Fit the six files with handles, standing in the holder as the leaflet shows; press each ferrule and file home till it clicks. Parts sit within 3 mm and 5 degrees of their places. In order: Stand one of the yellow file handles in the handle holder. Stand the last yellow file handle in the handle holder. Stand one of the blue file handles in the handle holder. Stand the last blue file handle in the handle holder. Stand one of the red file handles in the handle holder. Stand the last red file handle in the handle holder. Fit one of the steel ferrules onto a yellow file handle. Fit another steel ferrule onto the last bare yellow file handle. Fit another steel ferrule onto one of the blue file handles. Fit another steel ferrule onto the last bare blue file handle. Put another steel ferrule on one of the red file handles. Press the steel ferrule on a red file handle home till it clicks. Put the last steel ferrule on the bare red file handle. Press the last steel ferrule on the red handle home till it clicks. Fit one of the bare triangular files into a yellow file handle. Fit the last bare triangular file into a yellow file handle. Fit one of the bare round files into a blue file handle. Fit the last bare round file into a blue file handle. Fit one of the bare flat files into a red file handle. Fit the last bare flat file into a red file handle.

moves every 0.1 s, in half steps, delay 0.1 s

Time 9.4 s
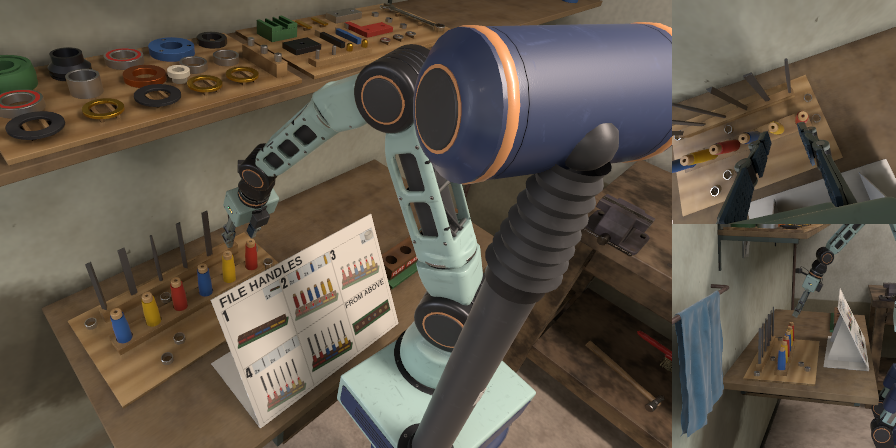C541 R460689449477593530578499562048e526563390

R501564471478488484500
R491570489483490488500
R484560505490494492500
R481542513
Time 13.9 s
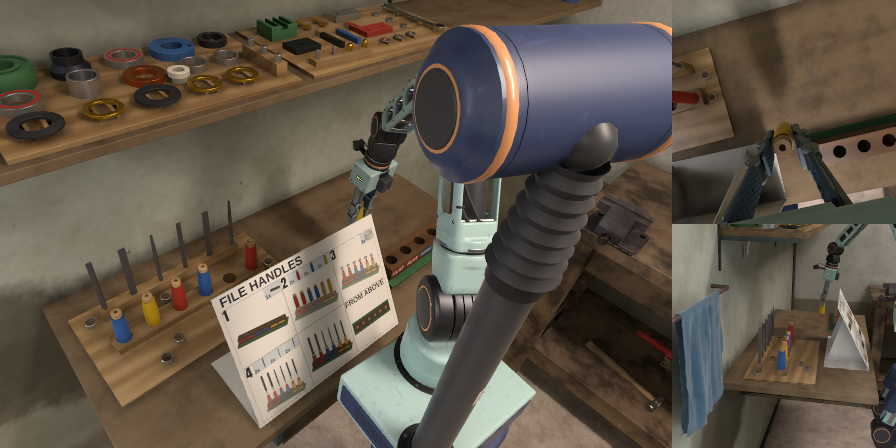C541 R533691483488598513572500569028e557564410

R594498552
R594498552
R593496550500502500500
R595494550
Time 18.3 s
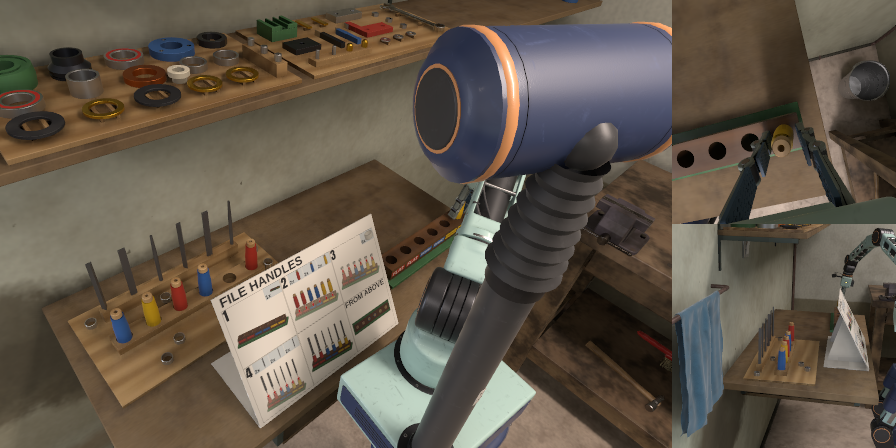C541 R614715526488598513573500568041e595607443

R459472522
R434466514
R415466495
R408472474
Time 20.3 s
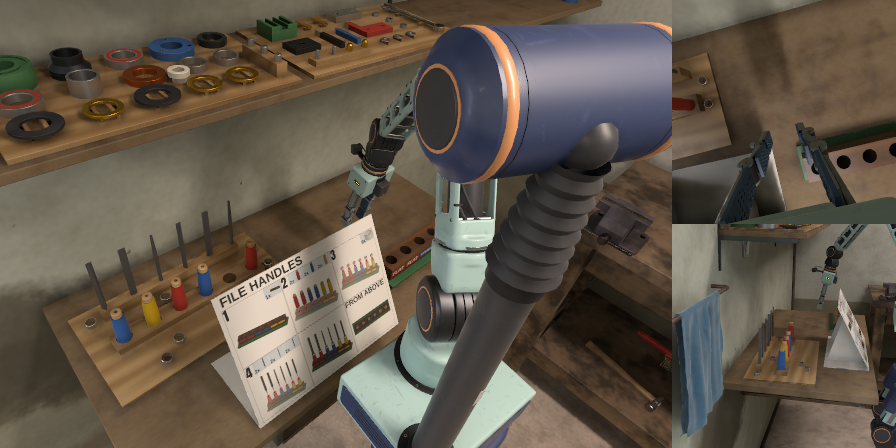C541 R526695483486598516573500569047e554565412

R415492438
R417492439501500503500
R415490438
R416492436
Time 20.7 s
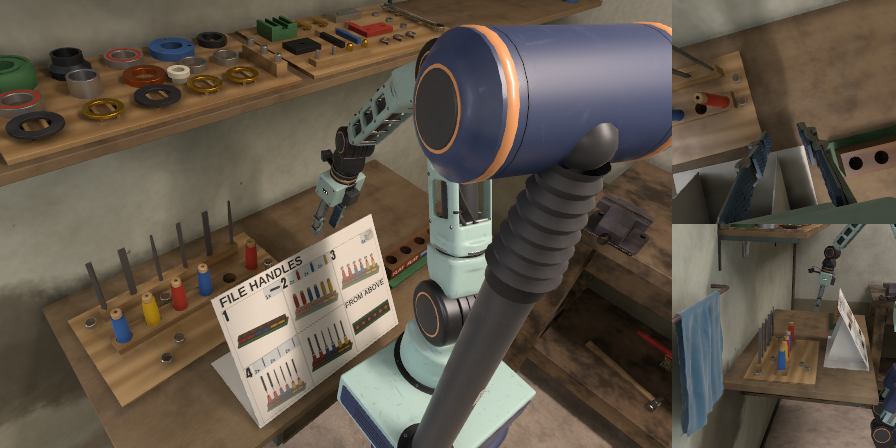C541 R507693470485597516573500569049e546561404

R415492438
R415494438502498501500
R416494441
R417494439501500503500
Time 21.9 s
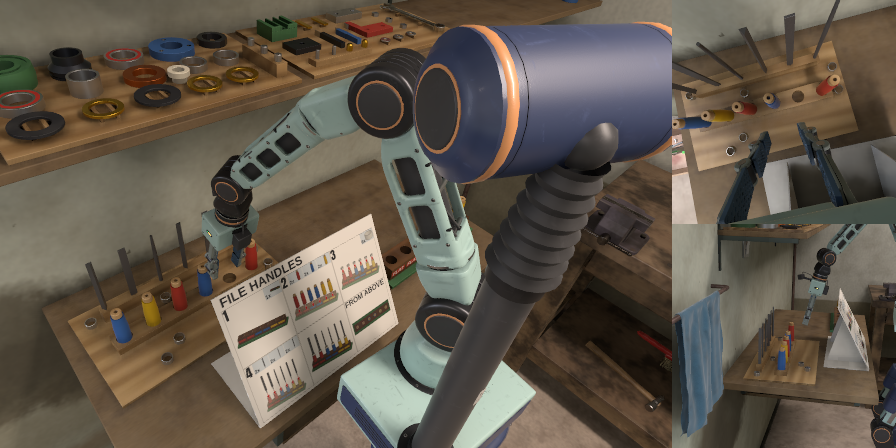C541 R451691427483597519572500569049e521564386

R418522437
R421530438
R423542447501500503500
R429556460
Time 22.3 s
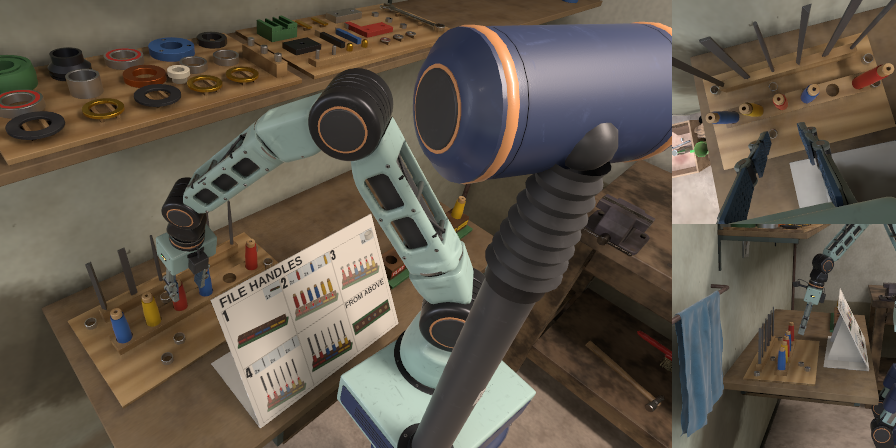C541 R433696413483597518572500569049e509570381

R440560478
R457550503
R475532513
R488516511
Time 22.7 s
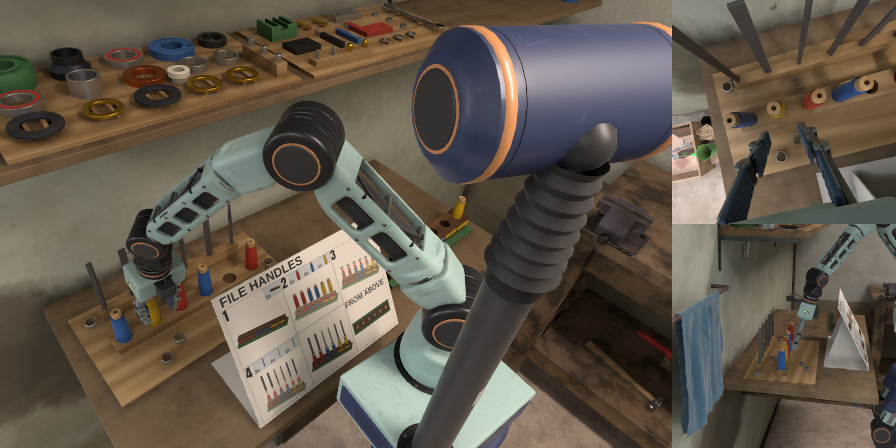C541 R420708408483597519573499569049e496581379

R496506505
hold
hold
hold
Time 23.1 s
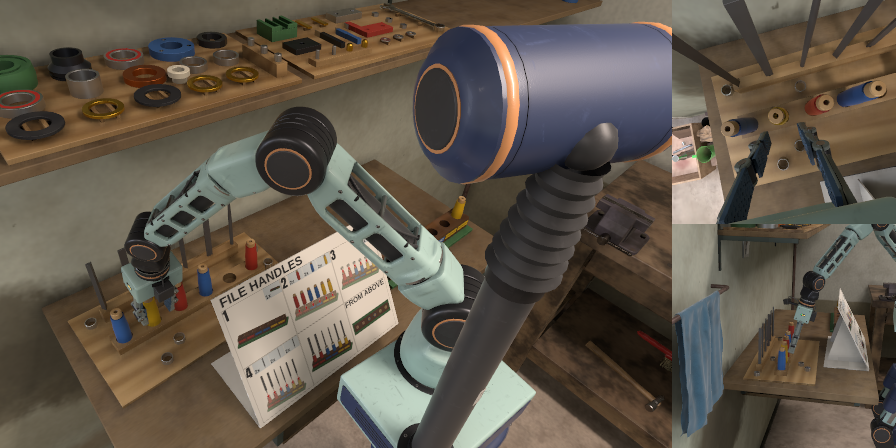C541 R418710409482597519572500569049e494583380

R487514513
R475526525
R472532529
R476524522500498500460
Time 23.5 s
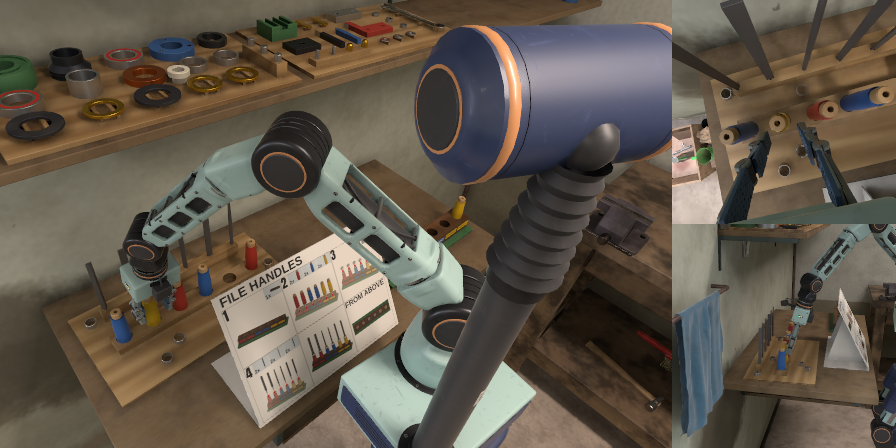C541 R416713412482597519572500569049e492587382

R485514512499498502460
R496504507499500502460
R499500502502500501463
hold
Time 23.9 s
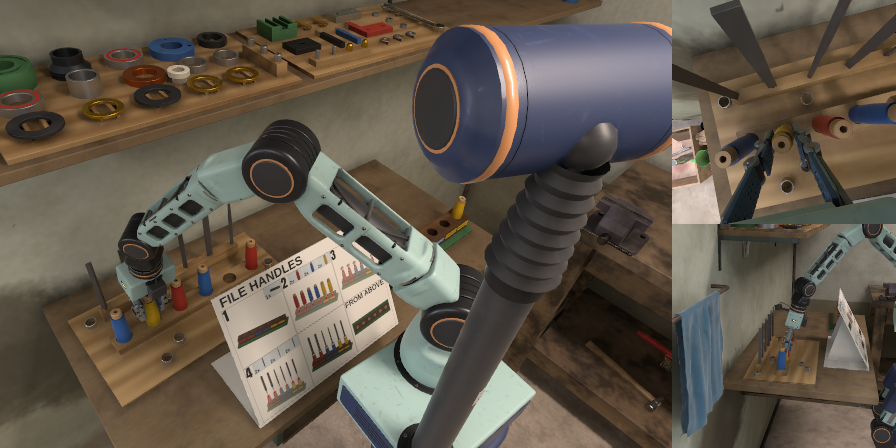C541 R412716415482597518572500569029e489591385

R500500500500500500500
hold
hold
hold
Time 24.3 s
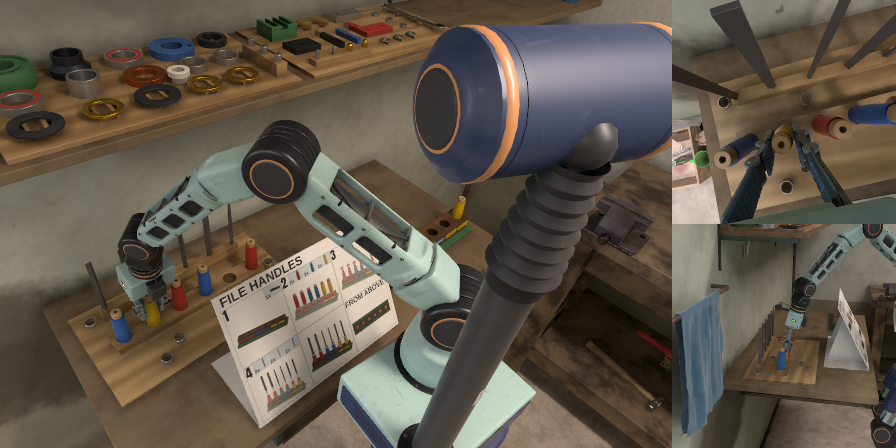C541 R412716415482597519572500569028e489591385

R501478498
R503452499
R516430495
R536424493
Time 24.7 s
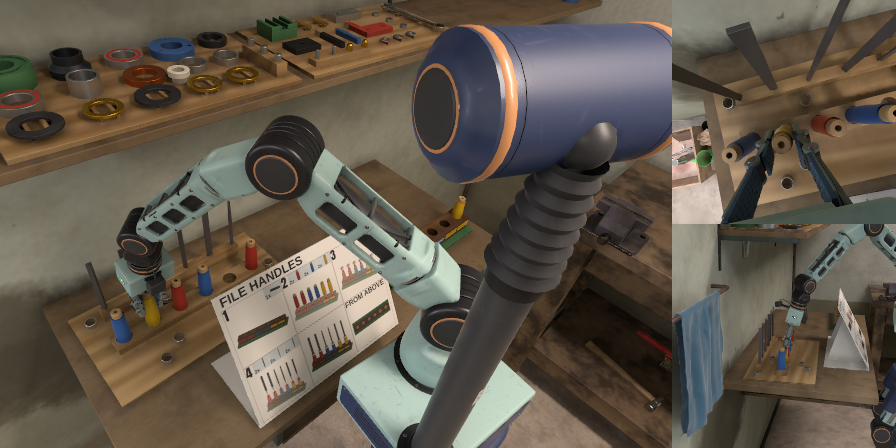C541 R412711415482597519572500570028e491588384

R561430499
R584438509
R595454519
R598464528
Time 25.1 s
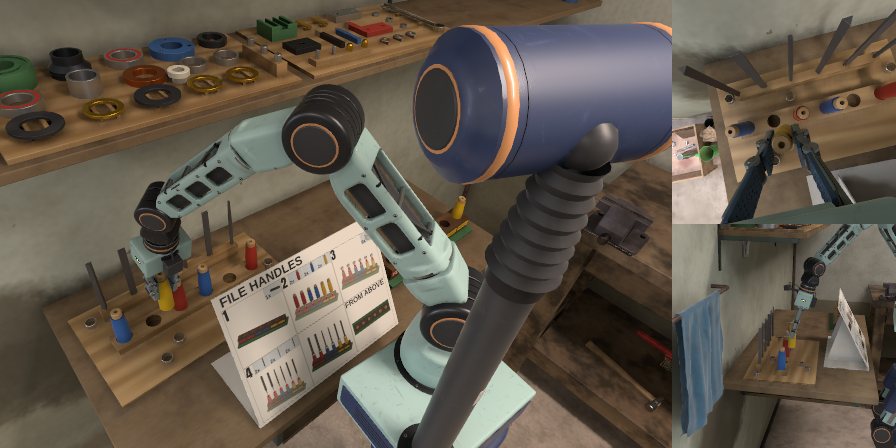C541 R425696415481596519572500570028e505574382

R600472535
R598478541
R597482545
R596484548
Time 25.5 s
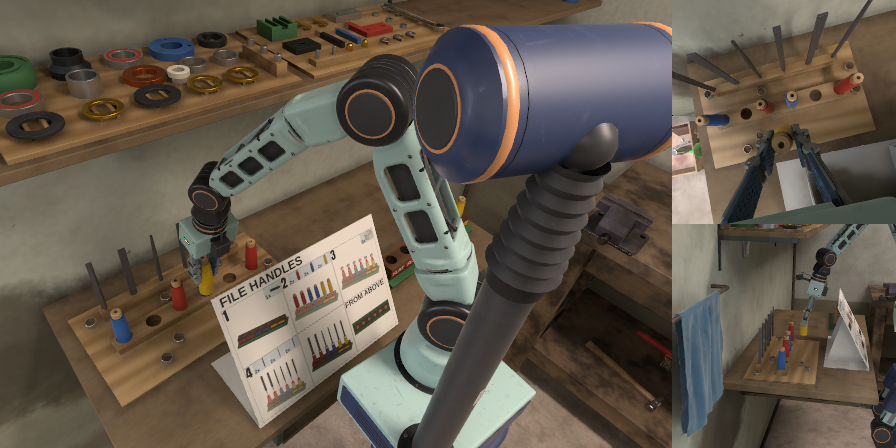C541 R447689423481596519572500570028e521564384

R597486551
R594488552
R594488554
R592490554
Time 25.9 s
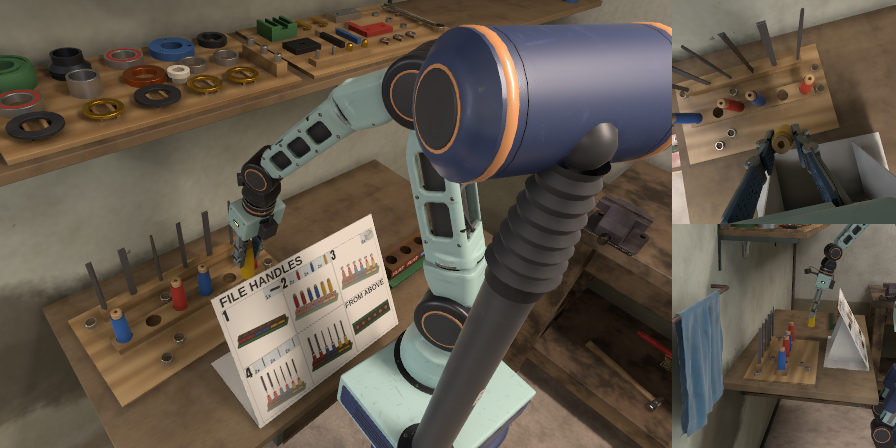C541 R468686434481596519572500570028e535558385

R592492554
R593492556498502499500
R591494555
R591494557
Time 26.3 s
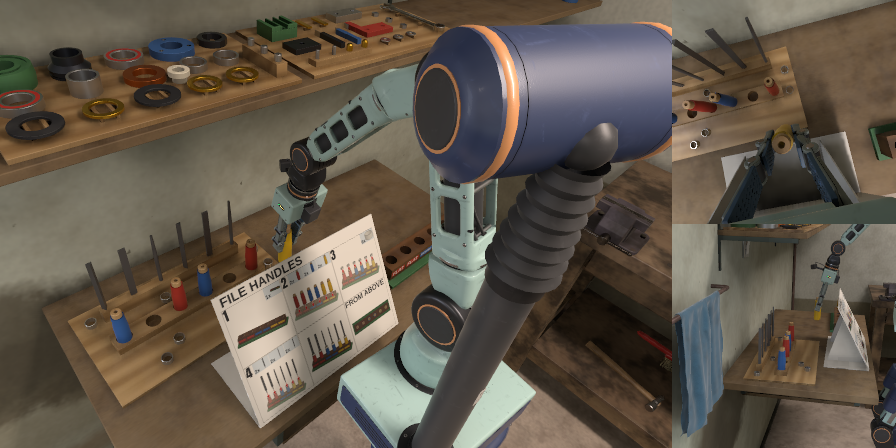C541 R489684446481597518572501569028e545556386

R591494557
R591496557
R590496559
R592496560
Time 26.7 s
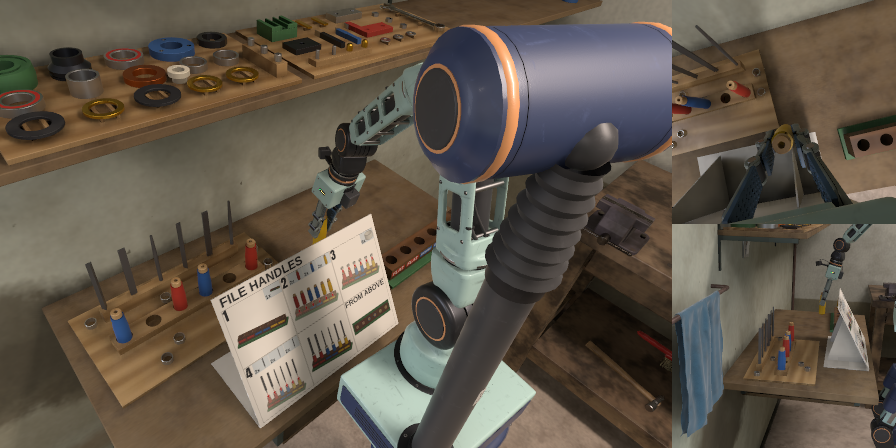C541 R509683459482597518572501569028e550556388

R592498558
R591500557
R590500559
R592500560
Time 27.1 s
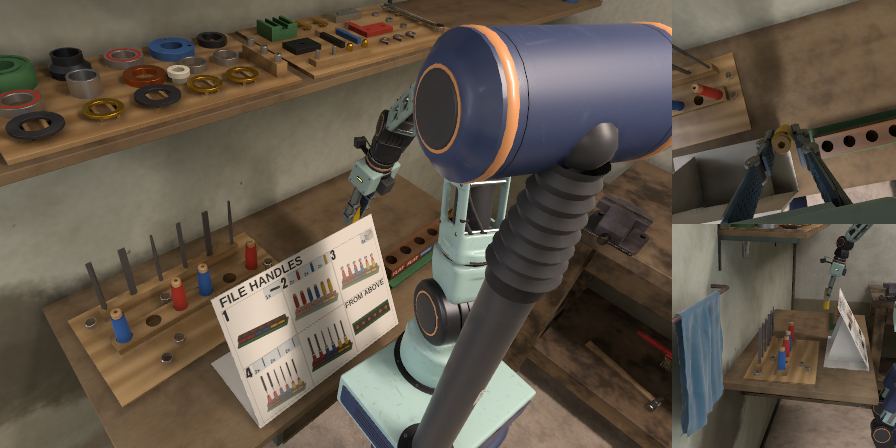C541 R529682472482597518572501569028e554557394

R590500559
R589502557
R589504557
R592504558502502501500
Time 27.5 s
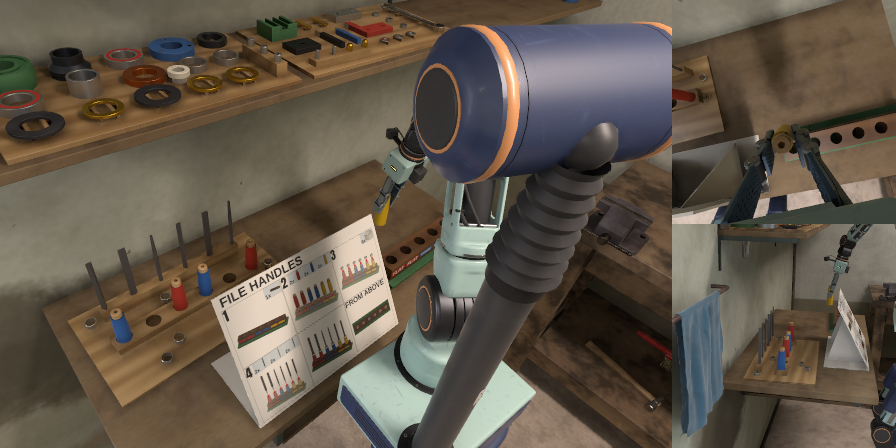C541 R549682486482597518572501569028e559560404

R592506558
R594508559
R592512558
R591514555
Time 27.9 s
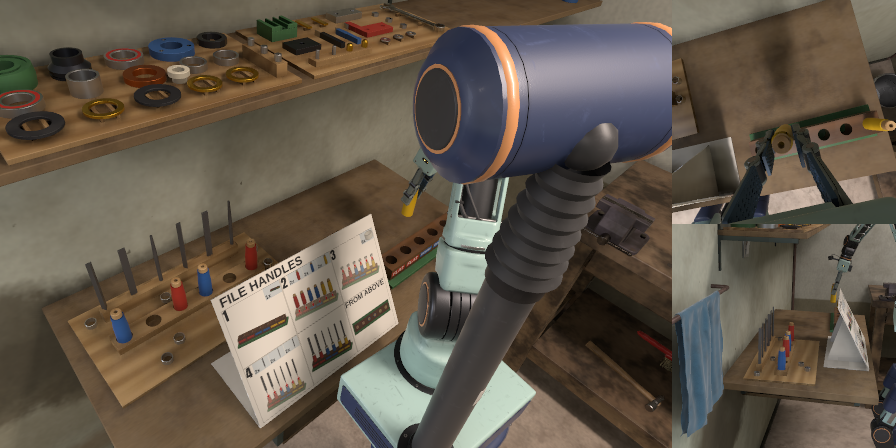C541 R570684498482597518573501569028e566566415

R592520552
R589528548
R587540543
R579552536
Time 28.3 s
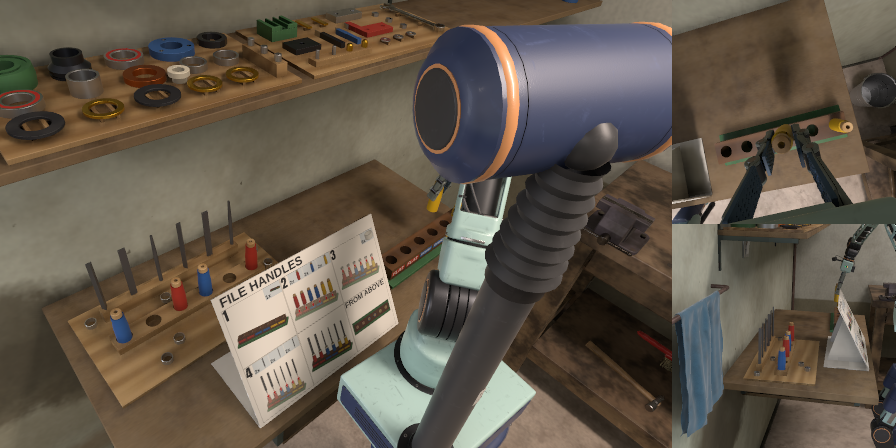C541 R590688510482597518573501569028e576576426

R554556522
R525550508
R508534503
R502514501
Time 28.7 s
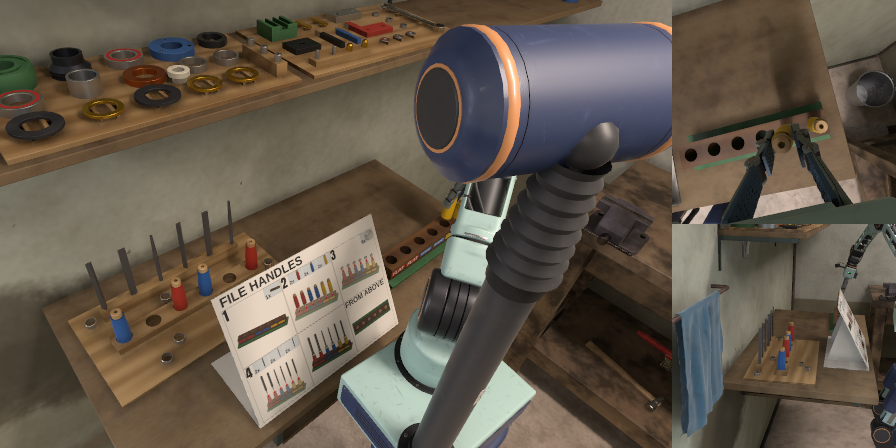C541 R603700516481596519573501569028e584587434

R501504498
hold
hold
hold
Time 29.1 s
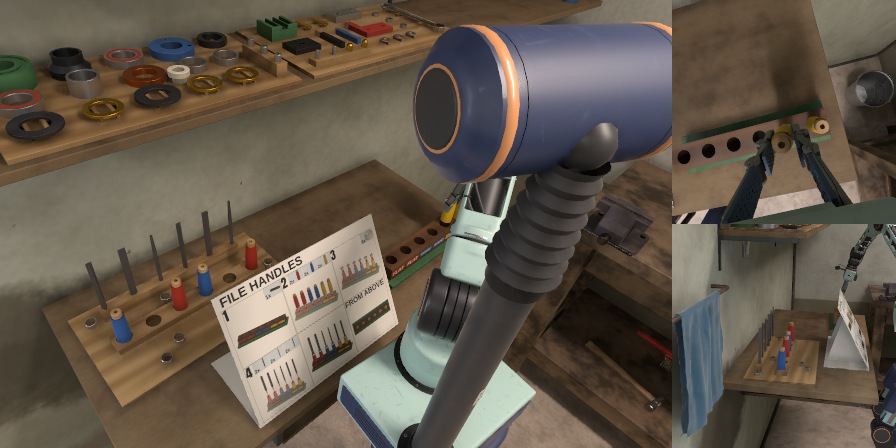C541 R603702515482596519573500569028e584587435

R500506500
R501514498
R501518498
R502520501
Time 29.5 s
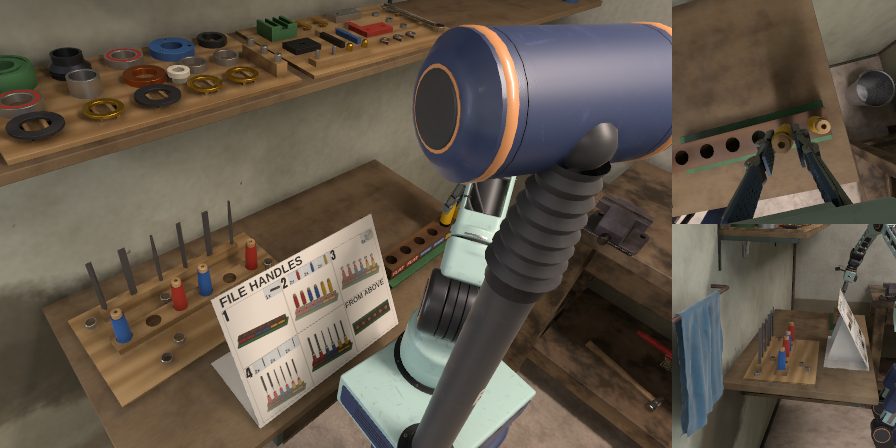C541 R603704515482597519573500569028e584588435

R500532500
R500542500
R500540500
R500532500
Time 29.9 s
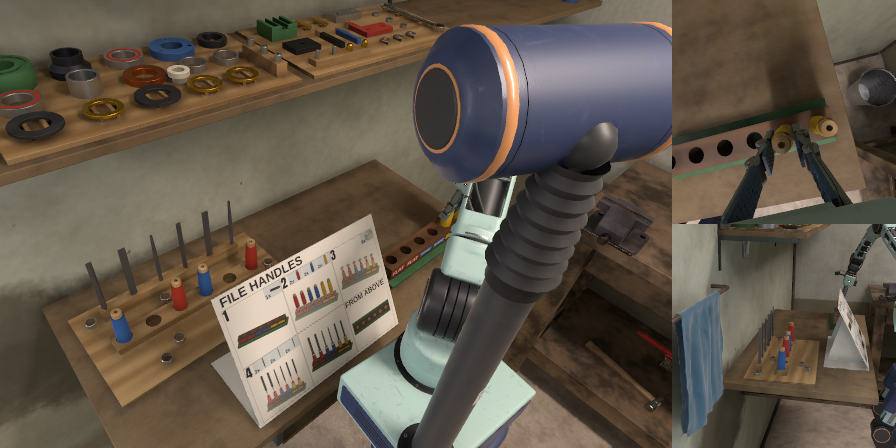C541 R603712515482596519573500569028e586591437

R500518500
R500508500
hold
hold
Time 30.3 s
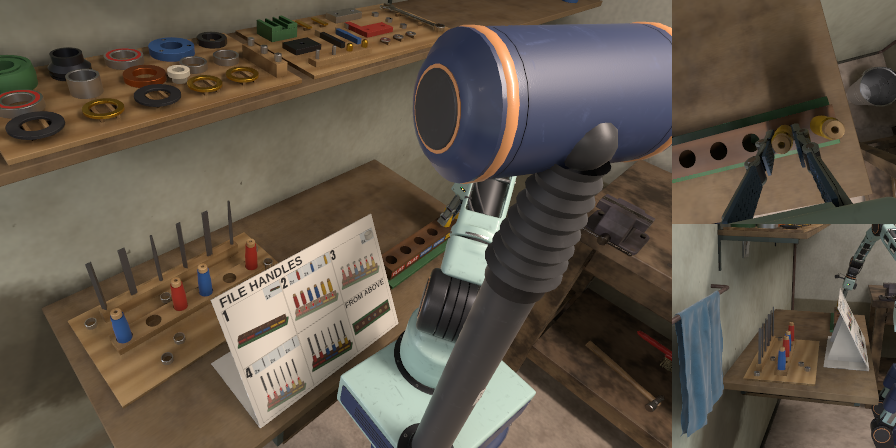C541 R603715515482596519573500568028e587594438

R500500500500500500513
hold
hold
hold
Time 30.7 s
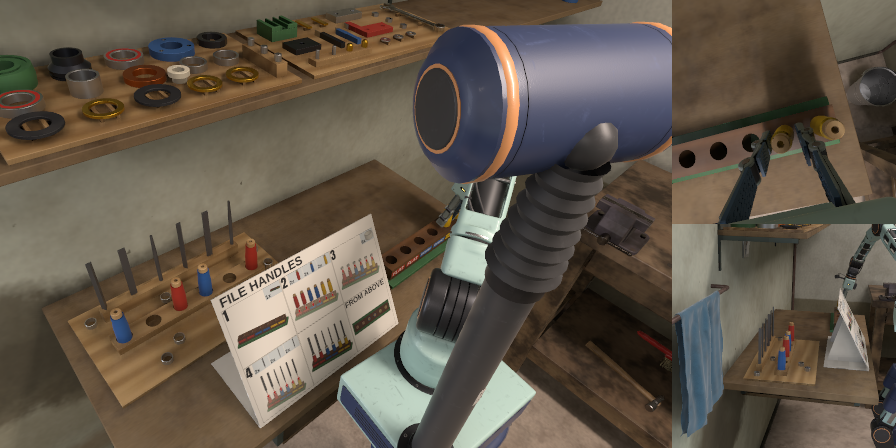C541 R603715515482596519573500569042e587594439

R497498503
R487488513
R472478522
R450466524
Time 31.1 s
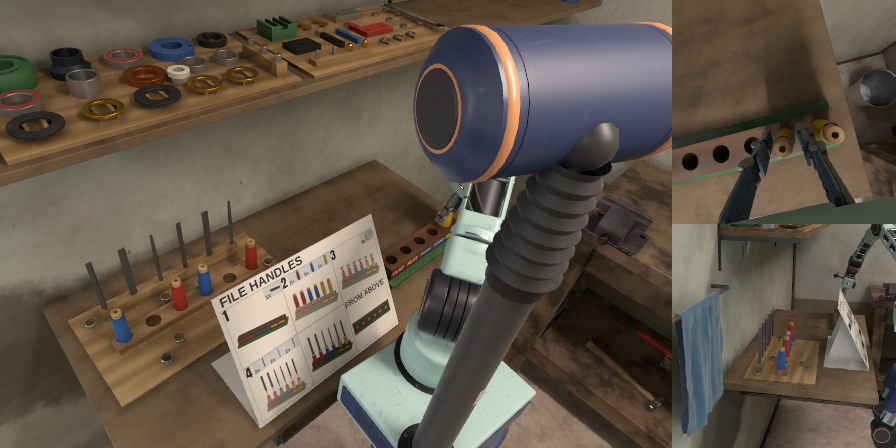C541 R601713517482596519573500568042e586594439

R429458517
R413460496498500499500
R404468477
R409476464
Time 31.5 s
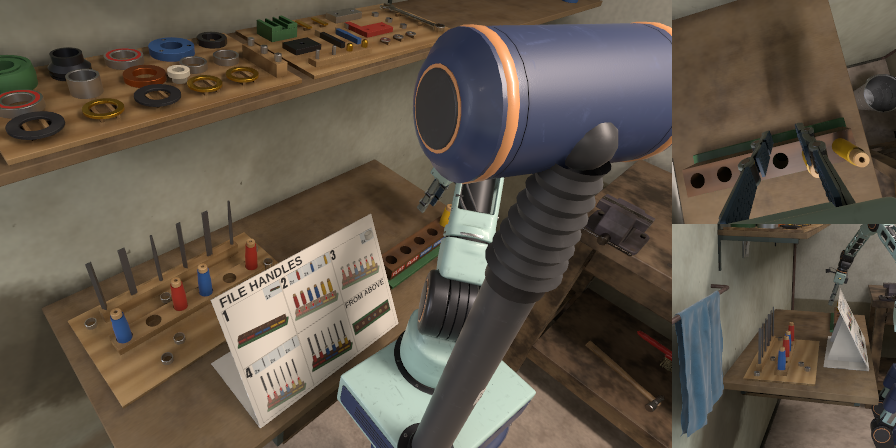C541 R584705518482597519573500568042e577588437

R411480456
R411482452498500499500
R411482450
R409484445498500499500
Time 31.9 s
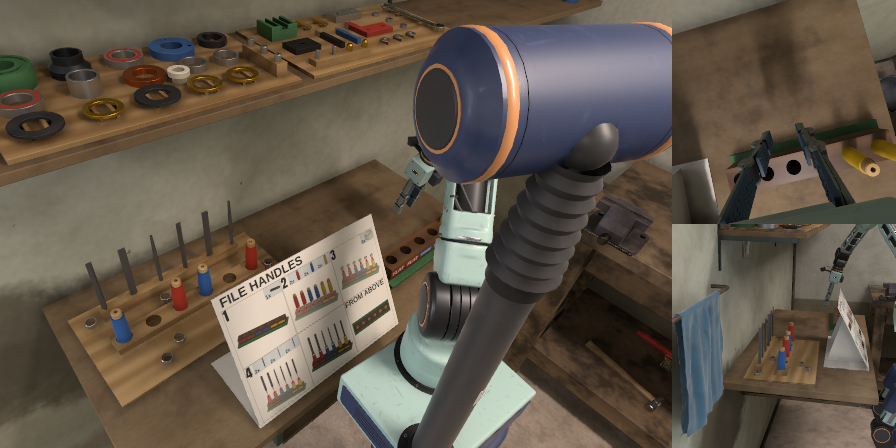C541 R564701508483597518573500568042e566578430

R413486444498500499500
R413488444496498499500
R413488444
R415488445
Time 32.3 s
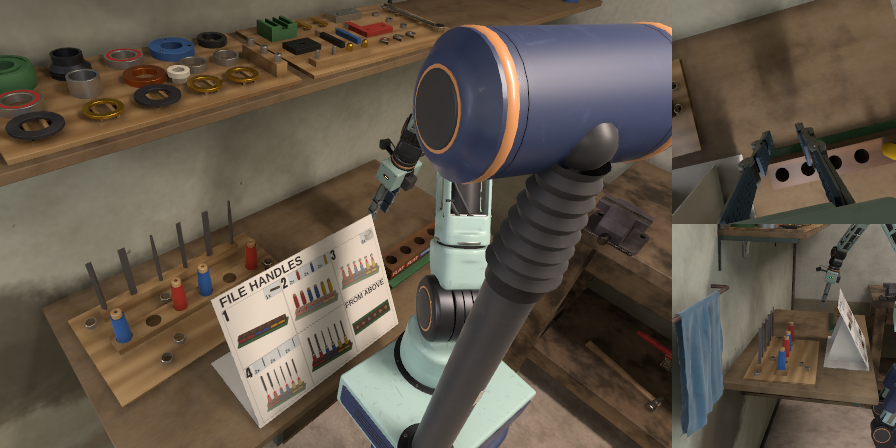C541 R544698496484597517573500569042e557570420

R414490442498500499507
R414490442497500497500
R414490442
R416492443
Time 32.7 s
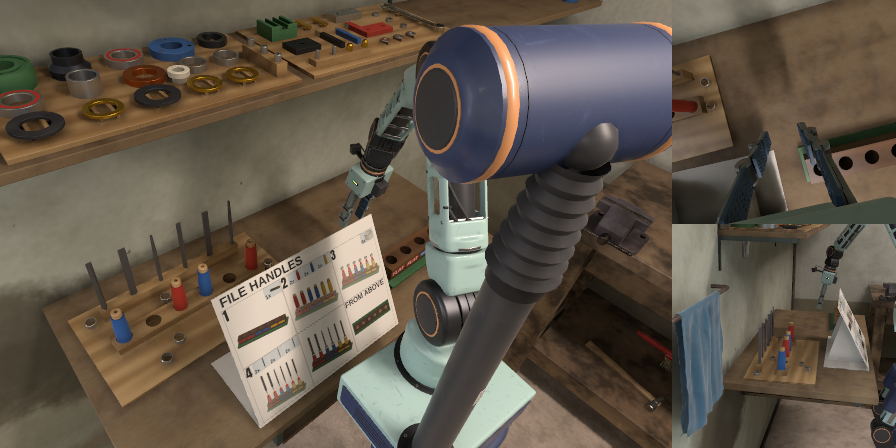C541 R525695483486598516573499568049e548565411

R414494440498498499500
R416494443496498499500
R414494442
R414494442498500499500
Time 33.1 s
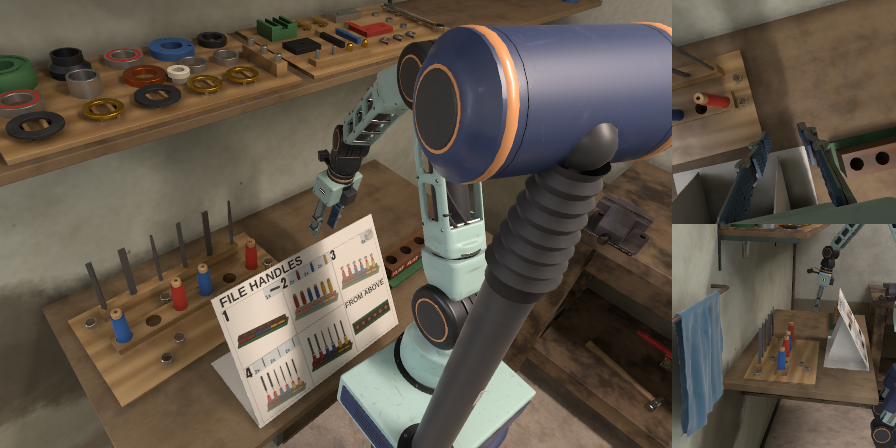C541 R506694470486598515572500569049e540562403

R416496441
R416498441498500499500e462500468
R414498440
R414502440498498499500
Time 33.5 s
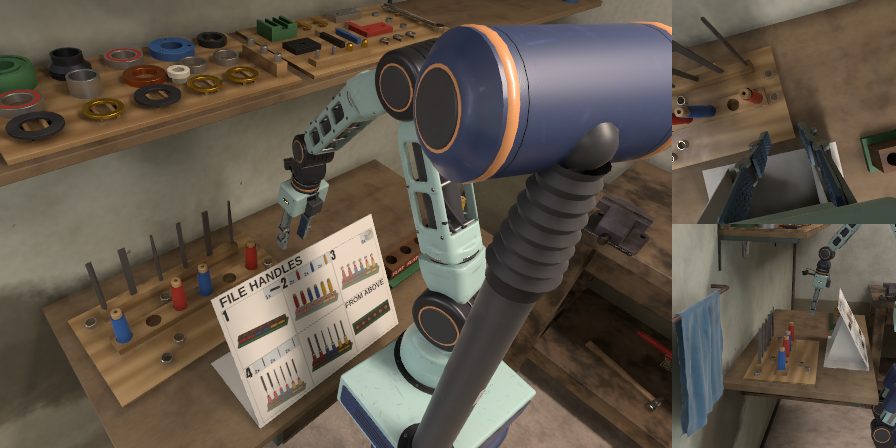C541 R487693456487598514573500569049e533562396

R414504440498498499500
R414508442
R416512443
R418520443498500499500
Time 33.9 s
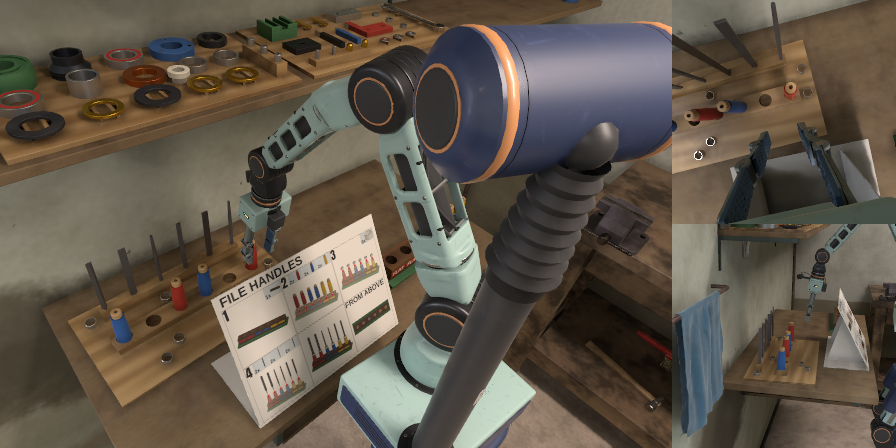C541 R468694443488598513572500569049e524564390

R418530448
R423546458
R430556470
R446554493
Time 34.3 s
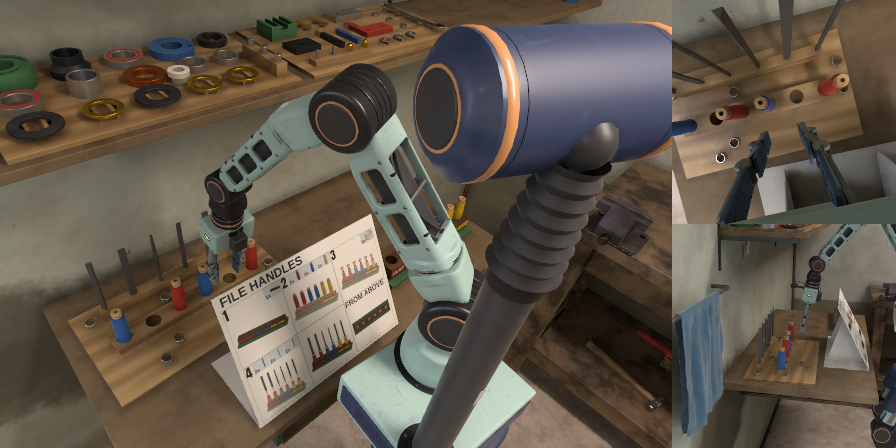C541 R451702432489599513572499569049e511570387

R463544509
R481524513
R493508508
hold
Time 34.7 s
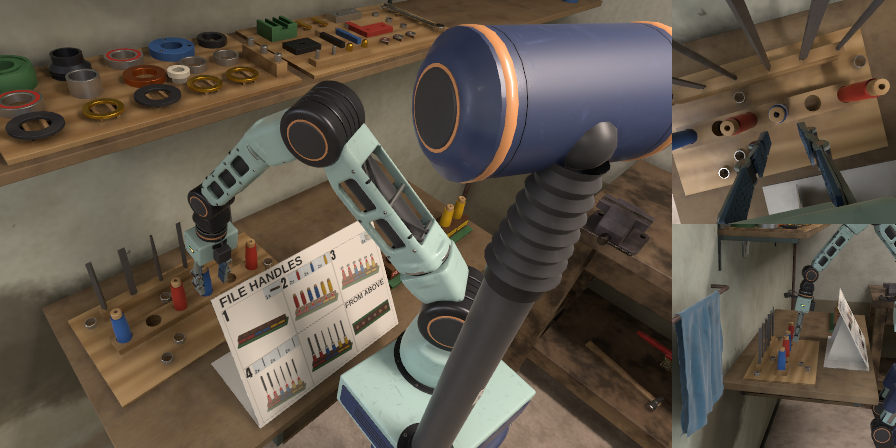C541 R443710433488599512572500569049e502578390

R500500500
hold
R500500500
R497502503
R487514515
R477526524
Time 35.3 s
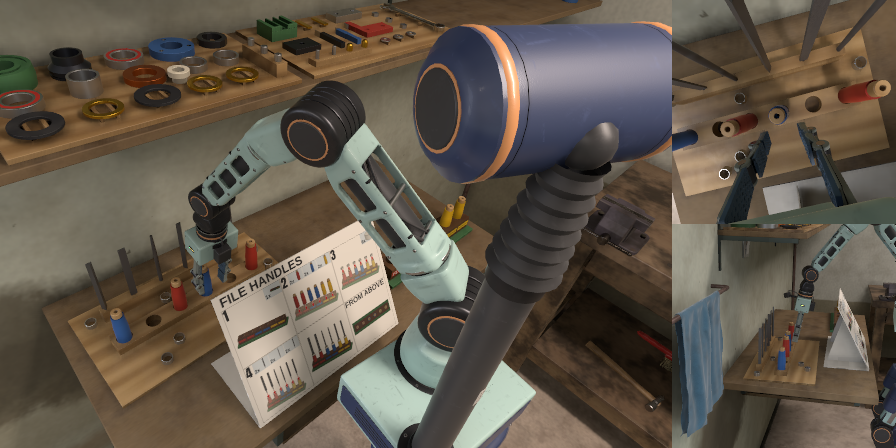C541 R443710434488598512572500569049e502578390

R474530529
R477524526500500500460
R487514515500500500460
R494504504502500501460
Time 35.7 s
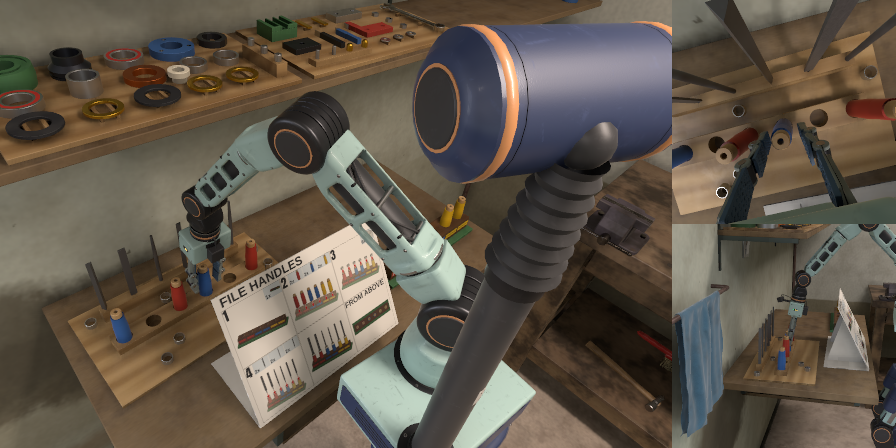C541 R438716439488599512572500569047e497585394

R498500499501500503462
hold
hold
hold
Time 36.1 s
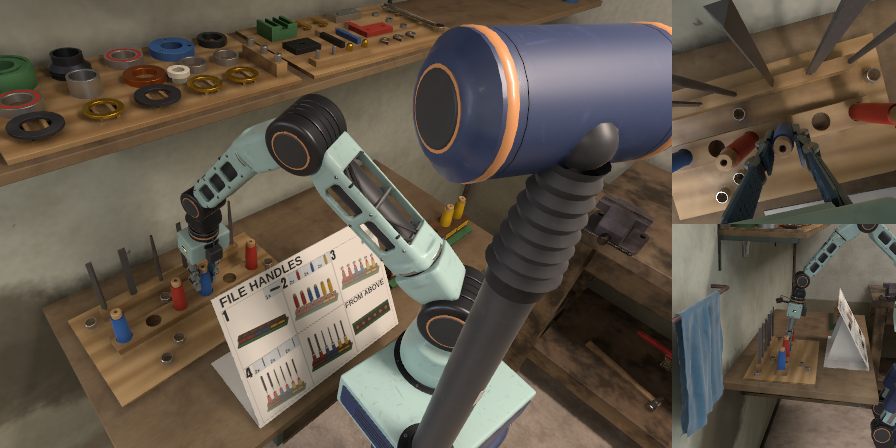C541 R437717440488598513572500569029e496585395

hold
hold
R499478502
R503454503
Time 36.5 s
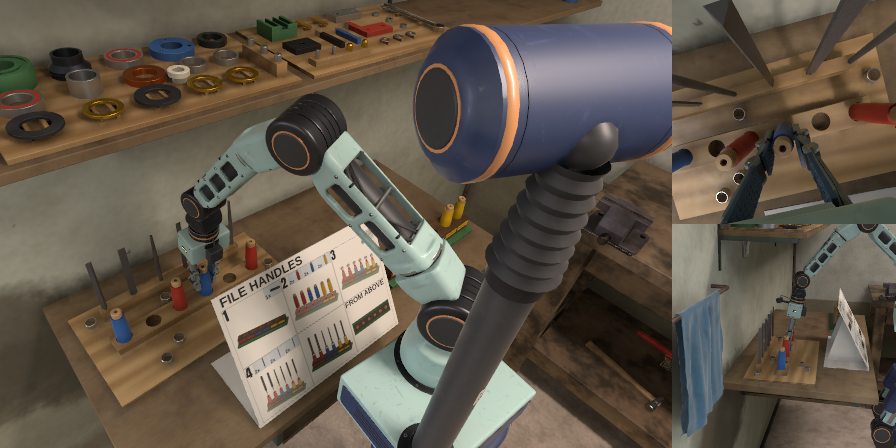C541 R437716440488598512572500569028e497585395

R515438505
R532434511
R558442521
R580452531
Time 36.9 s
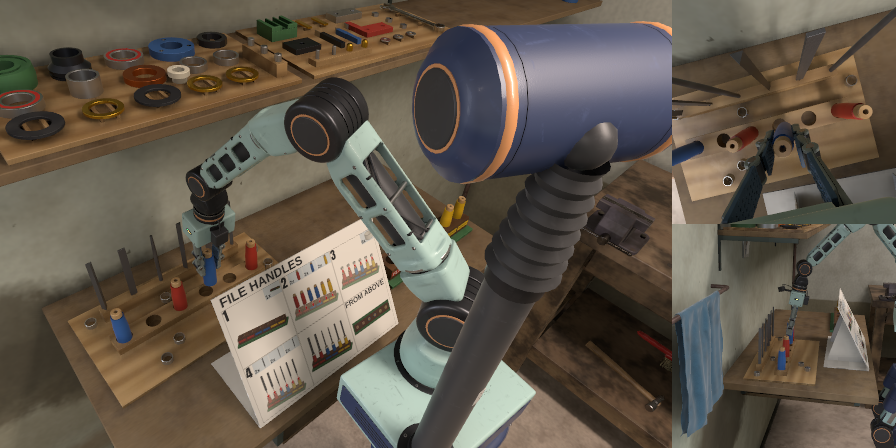C541 R442703442487598513572500569028e503578393

R594466535
R596474536
R595482538
R595484538
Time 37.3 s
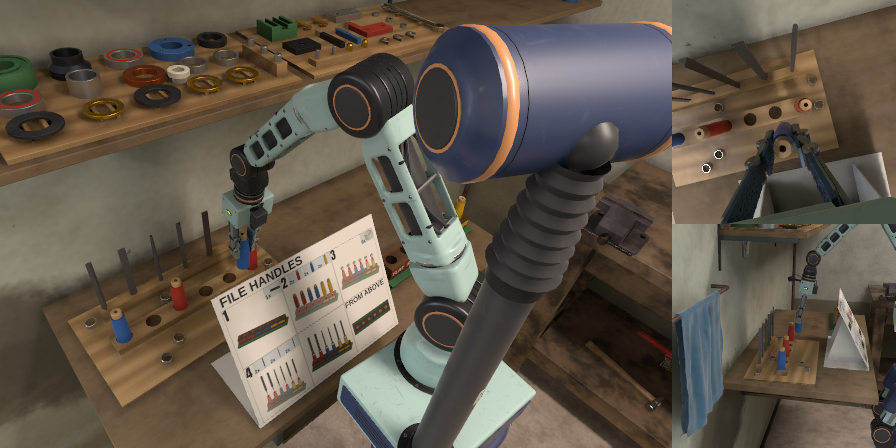C541 R463696450487598513572501569028e517568395

R594486540
R598488541
R600490541
R596490540
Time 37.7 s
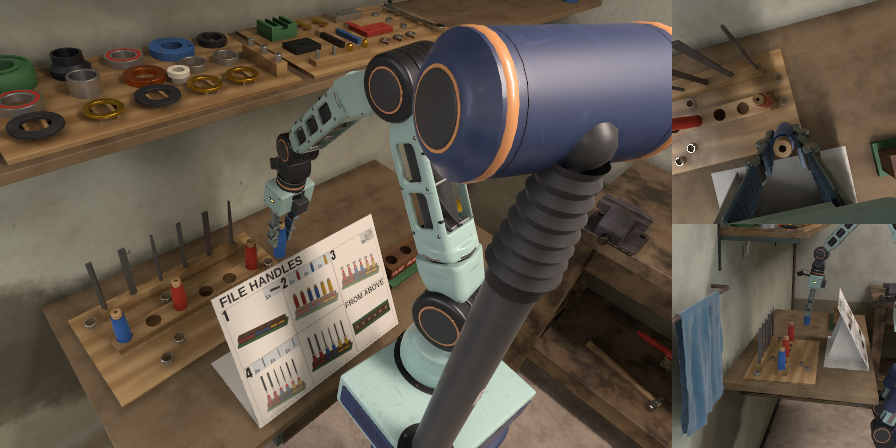C541 R485693459487598513572500569028e529564397

R594492540e533492509
R596492542e531494508
R596494540
R598494541
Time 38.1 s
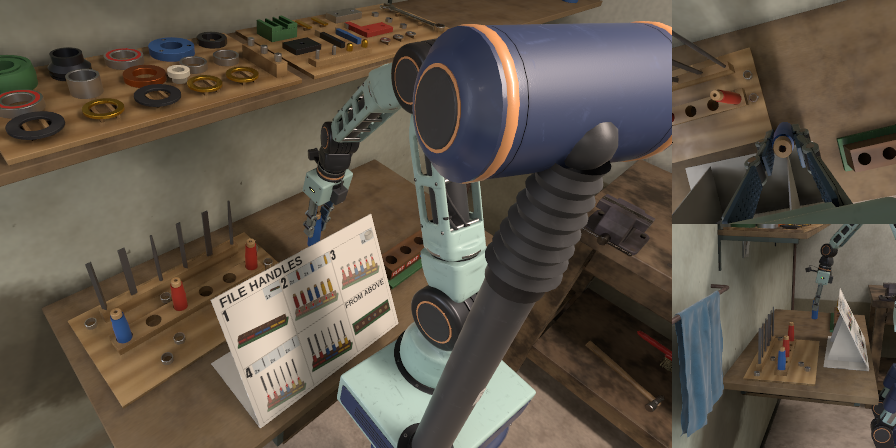C541 R506691468487598513572500569028e538561400

R596494540
R596494542498502499500
R598496543
R598498543
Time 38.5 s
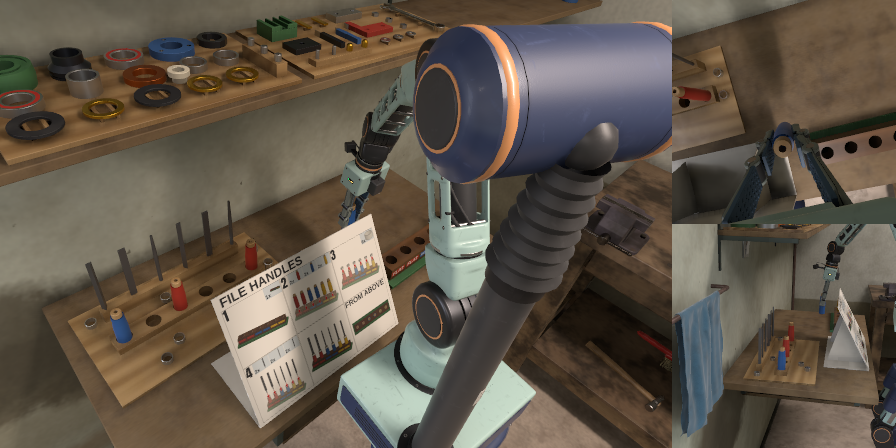C541 R527690477487598512573501569028e546561404

R598498541
R598498543
R598498543
R596500542
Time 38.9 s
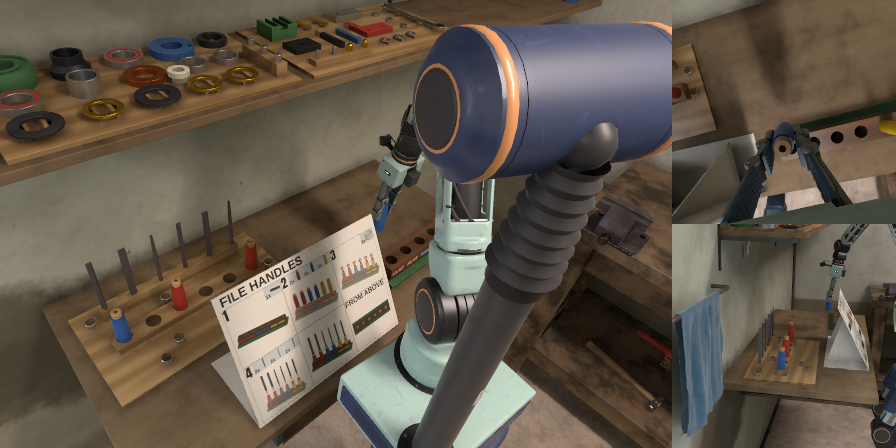C541 R550689487488599512573501569028e553564410

R596502540
R598504541
R598508543
R594514541
